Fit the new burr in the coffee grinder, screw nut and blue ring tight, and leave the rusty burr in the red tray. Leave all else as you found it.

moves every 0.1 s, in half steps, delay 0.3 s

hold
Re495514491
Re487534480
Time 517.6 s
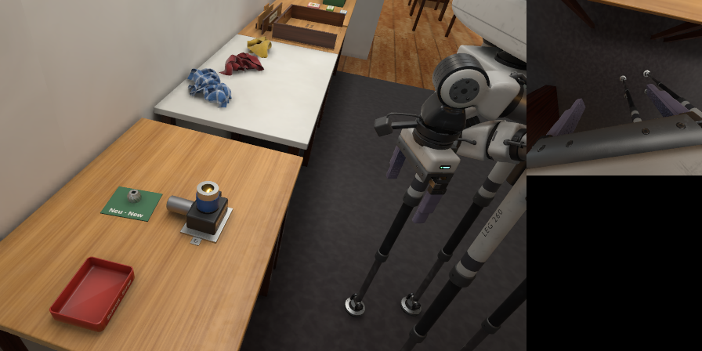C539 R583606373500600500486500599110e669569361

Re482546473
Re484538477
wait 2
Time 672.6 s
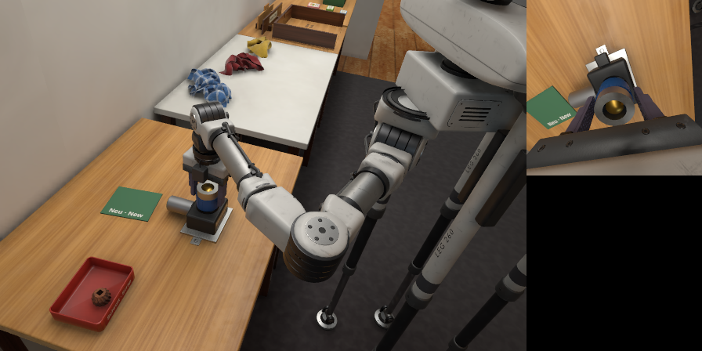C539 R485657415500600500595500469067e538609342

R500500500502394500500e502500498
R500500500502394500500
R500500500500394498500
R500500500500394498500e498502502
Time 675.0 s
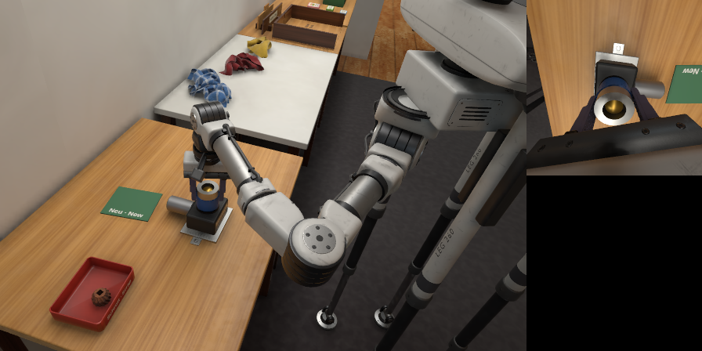C539 R485657415500600500400500507057e538613342

R498500500498612502500
R498500500500612502500e500488498
R498500500500612502500
R498500500499612504500
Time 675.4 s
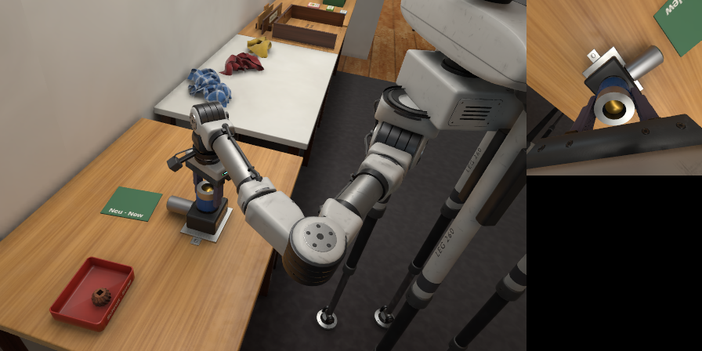C539 R485657415501600501437500578057e537612342

R498500500499612504500e502496498
R498500500499612504500
R498500500500612502500e503492496
R498500500500612502500
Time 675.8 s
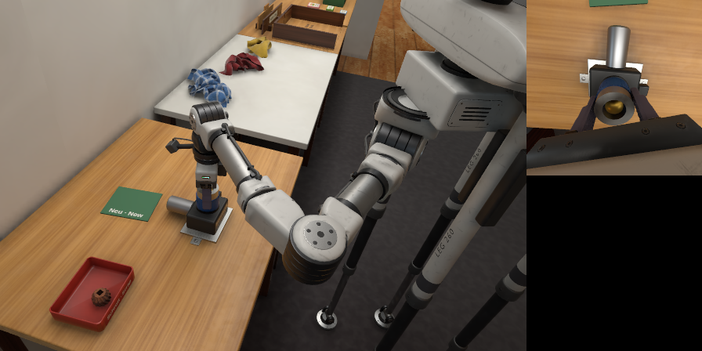C539 R485657415501600500515500599057e537611342

R498500502500612502500e500492498
R498500502499612504500
R498500502499612504500
R498500502501612504500e505496497
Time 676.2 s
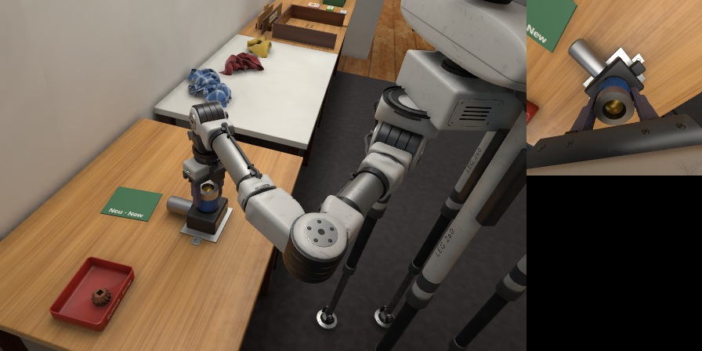C539 R485657415501600500576499565057e537610342

R498500502502612502500
R498500502502612502500
R500500502502612502500e505496495
R500500502502612502500
